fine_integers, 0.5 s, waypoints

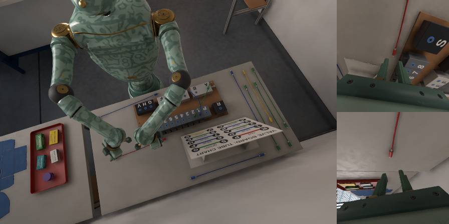R 623 -146 915, 33 -48 -81, 81 59 -1, 33. L 556 144 910, -7 26 -96, -97 -24 1, 24. Base. Camera 717 237 1801, -33 -3 -94, 10 99 -7
62321,-14590,91503,11604,22857,-3902,3263,55610,14389,91012,-23333,18291,3226,2364,0,0,0

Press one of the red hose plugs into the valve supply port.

62313,-14634,89291,11580,22837,-3822,3263,55602,14374,88886,-23332,18285,3164,2364,-14,-13,-7
